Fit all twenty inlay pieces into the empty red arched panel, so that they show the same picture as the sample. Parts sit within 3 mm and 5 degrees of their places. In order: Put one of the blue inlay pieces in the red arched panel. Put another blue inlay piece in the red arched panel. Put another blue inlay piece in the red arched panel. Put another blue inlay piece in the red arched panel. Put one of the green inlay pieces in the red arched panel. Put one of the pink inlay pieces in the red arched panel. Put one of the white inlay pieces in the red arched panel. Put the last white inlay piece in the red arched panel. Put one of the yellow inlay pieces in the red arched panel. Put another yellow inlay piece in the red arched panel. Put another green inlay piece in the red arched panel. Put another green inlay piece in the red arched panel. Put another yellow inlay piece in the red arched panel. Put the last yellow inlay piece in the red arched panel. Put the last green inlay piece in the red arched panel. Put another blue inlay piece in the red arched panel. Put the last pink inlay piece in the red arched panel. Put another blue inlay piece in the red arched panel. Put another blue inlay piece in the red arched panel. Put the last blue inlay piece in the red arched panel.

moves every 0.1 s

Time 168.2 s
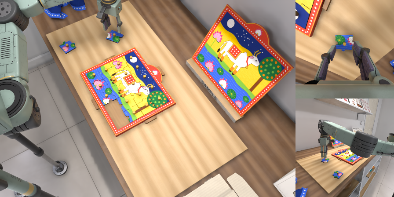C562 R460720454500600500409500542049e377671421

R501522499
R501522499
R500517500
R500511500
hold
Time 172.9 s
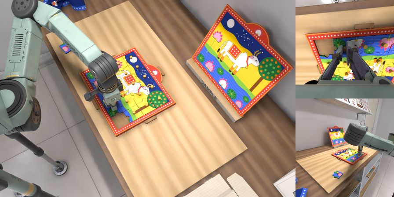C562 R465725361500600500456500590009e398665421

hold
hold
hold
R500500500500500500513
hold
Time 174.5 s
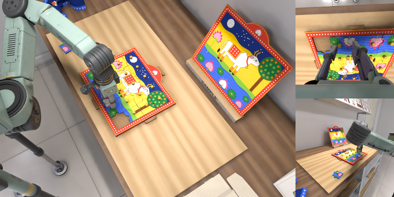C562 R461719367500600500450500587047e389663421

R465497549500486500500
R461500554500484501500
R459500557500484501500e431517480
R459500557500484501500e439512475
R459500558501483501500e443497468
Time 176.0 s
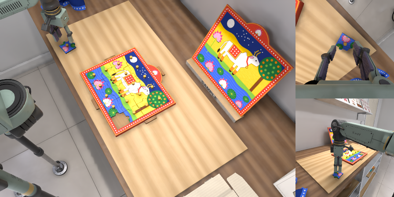C562 R409718439500600499405500532050e331669394

hold
hold
hold
R500508499500500500474
R500516499
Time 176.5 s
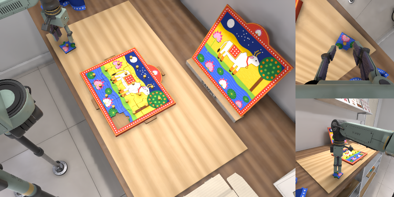C562 R409719439500600500405500532050e331669394

R500522499
R501522500
R500517499
R500510500
R500504500
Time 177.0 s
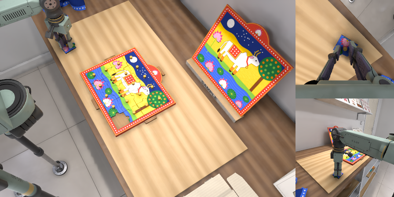C562 R409728438500600500405500532024e330674394

hold
hold
R500500500500500500476
hold
hold
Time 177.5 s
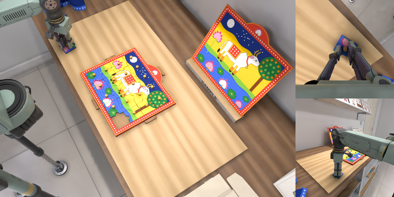C562 R409728438500600500405500532020e330674394

hold
hold
hold
hold
hold
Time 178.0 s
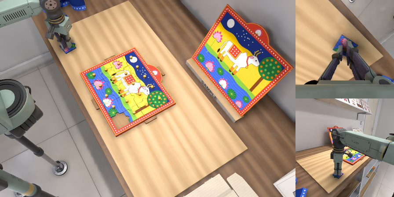C562 R409728439500600500405500532009e330674394

R500495500
R500489500
R502482497
R505478492
R513481481500501500500
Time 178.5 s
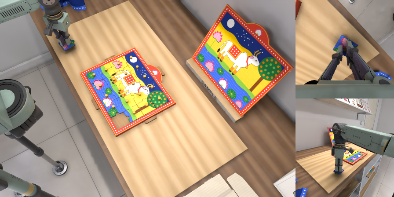C562 R410721436500600500405500532009e331671394

R522486468500502500500
R531493456500502500500
R538497447499502500500
R541500442499503500500e521485515
R541500441499503499500e527483517
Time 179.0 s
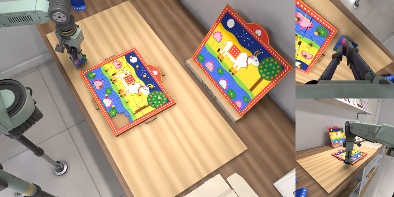C562 R428718411499600501407499536009e338664398

R540500441499503499500e533482519
R541500442499503499500e541485523
R541500442499503499500e552497530
R541500442499503500500e560499532
R542500441499503499500e572502530
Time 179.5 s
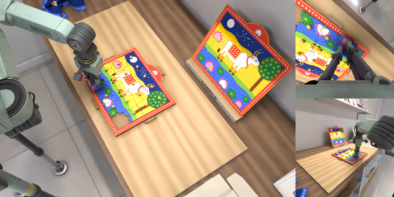C562 R449718381499600501409499541009e362658412

R541501441499503499500e579504525
R541501441e584503517
R540500443499502500500e586502509
R535502450499503500500e579506501
R529505459e561504496
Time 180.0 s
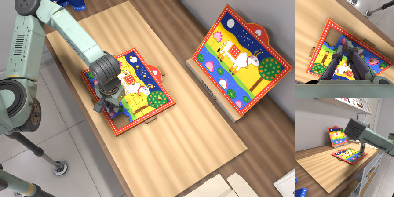C562 R469719353499600501411499545009e404658419

R519508474
R510510486
R504509495
R502507499
hold
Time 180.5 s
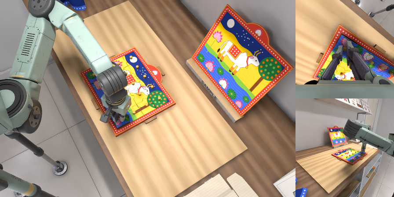C562 R473723348500600500411500545009e415659417

hold
hold
R500501500
R500503499
R500505499
R500506500
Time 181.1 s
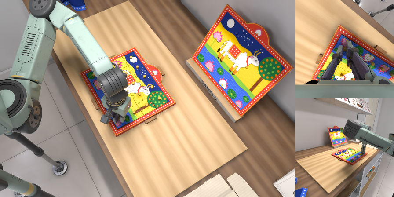C562 R473724348500600500411500545009e416660418

R500506500
R500506500
R500505500
R500503500
hold
hold
R500500500
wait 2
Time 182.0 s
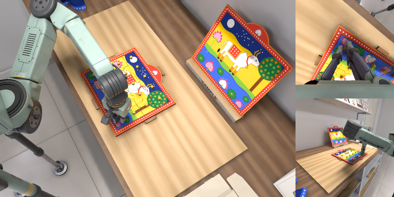C562 R473726348500600500411500545009e416661418

hold
R500500500500500500513
hold
hold
hold
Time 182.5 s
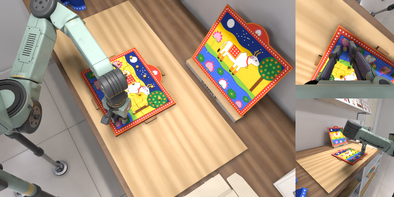C562 R473726348500600500411500545022e416661418

hold
R500499500
R501496500500500500528
R502487497
R505477493
R514467483e526498492
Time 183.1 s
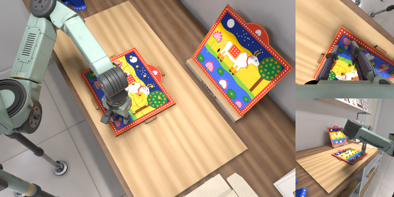C562 R474721347500600500411500545037e417658417

R523460472e542495484
R533457459500500500500e557491473
R539458451e563488463
R542463447e561485455
R543470447
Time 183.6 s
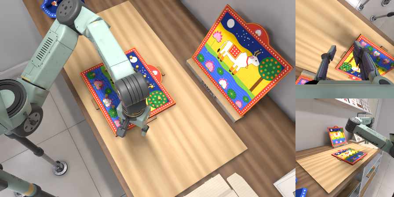C562 R491700326500600500411500545050e444653402

R538480452
R531489460e538504463
R520496474e528512476
R512500486
R505500495
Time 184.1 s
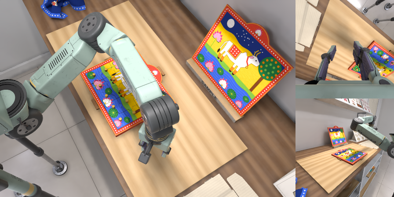C562 R505694309499600500411499545050e461653385

hold
hold
hold
hold
hold
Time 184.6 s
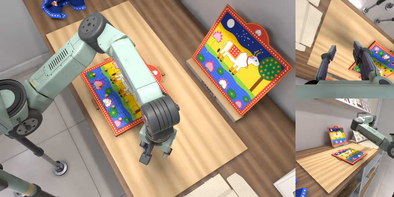C562 R505694308500600500411500545050e462653385

hold
hold
hold
hold
hold
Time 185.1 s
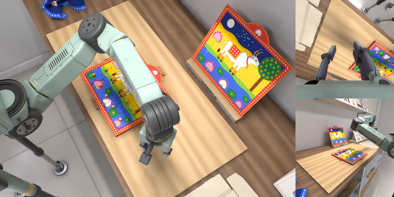C562 R505694308500600500411500545050e462653385

done
